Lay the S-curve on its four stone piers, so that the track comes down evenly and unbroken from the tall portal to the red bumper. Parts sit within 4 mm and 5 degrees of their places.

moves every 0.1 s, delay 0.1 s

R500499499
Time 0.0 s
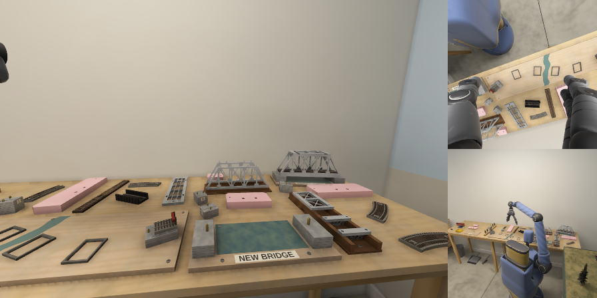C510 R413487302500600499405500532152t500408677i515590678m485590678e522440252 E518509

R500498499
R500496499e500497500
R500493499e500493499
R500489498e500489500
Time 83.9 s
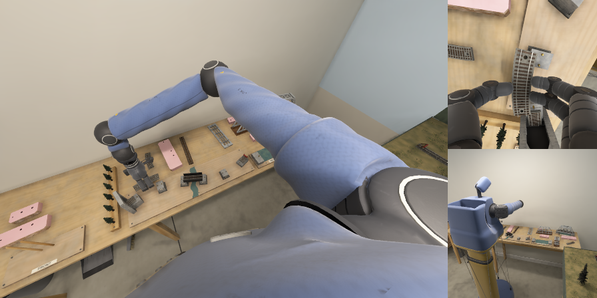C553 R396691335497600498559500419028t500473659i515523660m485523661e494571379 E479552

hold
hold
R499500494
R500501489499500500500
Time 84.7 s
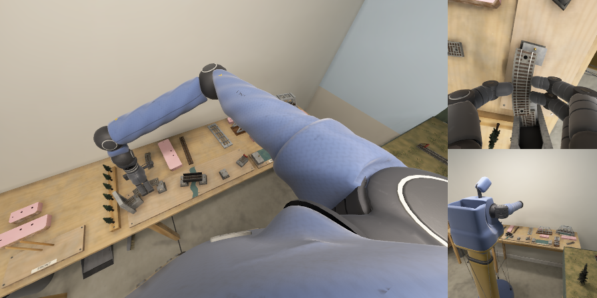C553 R396692329496600497559500419028t500473659i515523660m485523661e492573377 E479552

R500504494
R499504497
R498502498
R498501497
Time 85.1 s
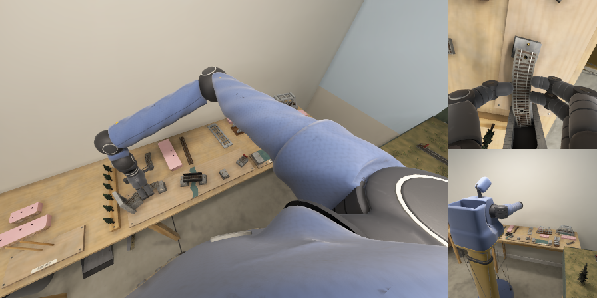C553 R397694326496600496559499419028t500473659i515523660m485523661e491575377 E479552

R498502497
R499503498
R499505499
R500505499
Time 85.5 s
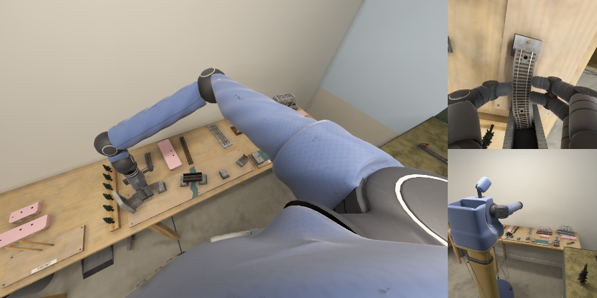C553 R396696325496600496559499419028t500473659i515523660m485523661e491576376 E479552

R500503498
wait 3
Rt500508496i500494497m500494497
R499499499t500503499i500498499m500498499
Rt500499500i500501500m500501500
R500498498t500498500i500502500m500502500
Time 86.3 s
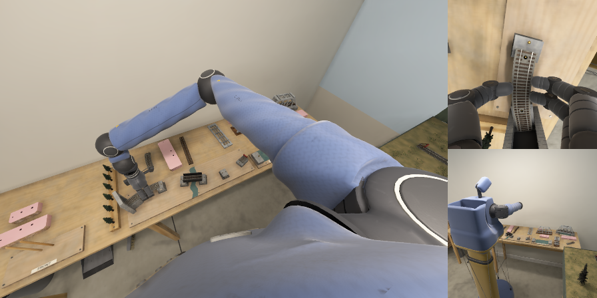C553 R396697325496600496559499419028t500473659i515524660m485523661e490577376 E479552

R500494498t500496500i500504500m500504500
R499488499501501500500t500494500i500507500m500507500
R498482502500503500500t500496500
R497478506500505502500t500499500e503477505
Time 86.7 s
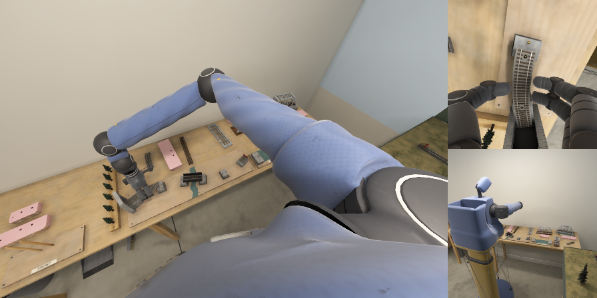C553 R396694325496600496558500419038t500468659i515529660m485528661e491575376 E479552

R494481516500511506500i500501500e513473510
R491485524499517510500m500500499e527488514
R492491529498521513500
R492494530497523515500
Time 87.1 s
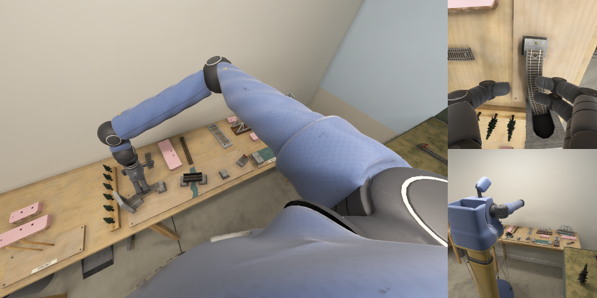C553 R393687334485599497542504409040t500468659i515531661m485531660e496567380 E479552

R491497530496524515500
R490498529495525514500
R489498529494526510500
R488498529493527507500
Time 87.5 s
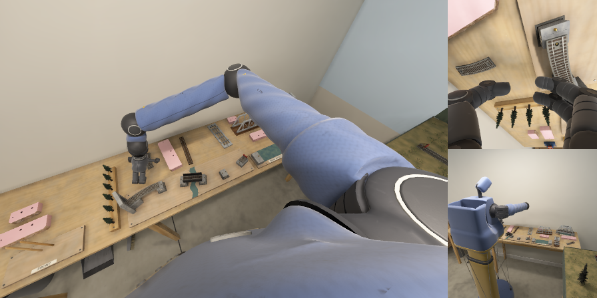C553 R388686346466594500506502400040t500468659i515531661m485530660e513576385 E479552

R487499528492527504500e511515500
R488500529491528502500e503512498
R488500529491527499500
R488502529491527497500
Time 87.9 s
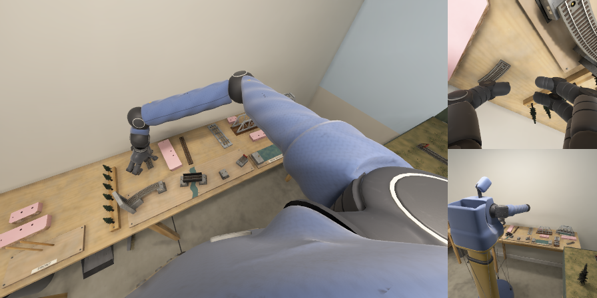C553 R383686360463593503465489407040t500468659i515531661m485530660e518582385 E479552

R488503529492526493500
R487504527492524488500
R486506527493523485500
R486510525494522483500e436492475
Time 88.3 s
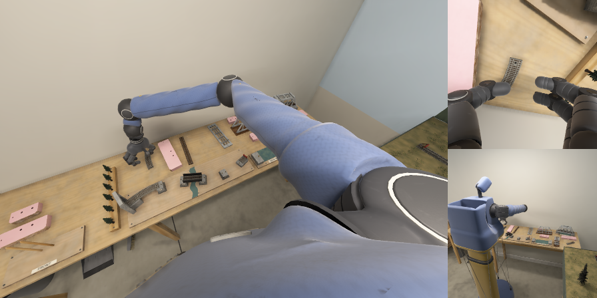C553 R378688372476597502432485428040t500468659i515531661m485530660e507584381 E479552

R488516522496521483500e434485471
R490519518498518486500e437483470
R494518512500513491500e456488476
R498515505501508496500e473500484
